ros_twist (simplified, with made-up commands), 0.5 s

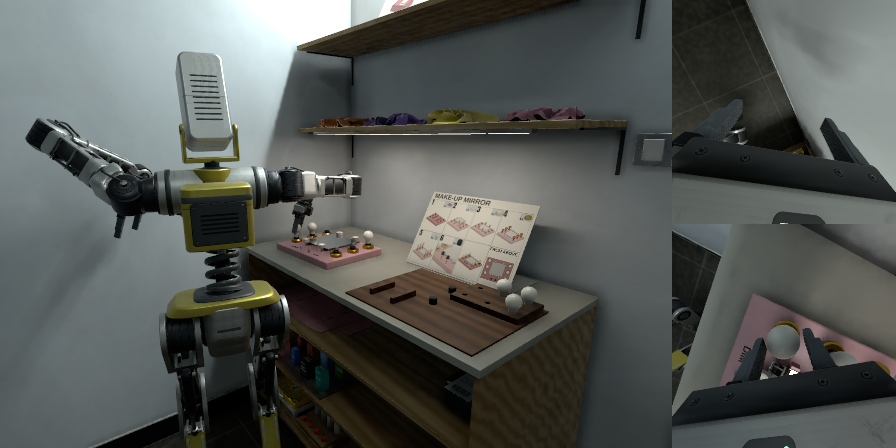R 503 -360 88, 16 24 -96, 82 -57 0, 52. L 393 286 168, 12 32 -94, 94 -34 0, 110. Base. Camera -1125 60 493, 91 -34 -22, -35 -94 -1

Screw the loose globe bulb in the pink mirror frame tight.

right_twist: {linear: {x: 0.001, y: 0.002, z: 0.005}, angular: {x: -0.46, y: 0.31, z: 0.00}}
right_gripper: {position: 0.052}
left_twist: {linear: {x: 0.000, y: 0.000, z: 0.000}, angular: {x: 0.00, y: 0.00, z: 0.00}}
left_gripper: {position: 0.110}
cmd_vel: {linear: {x: 0.000, y: 0.000}, angular: {z: 0.000}}
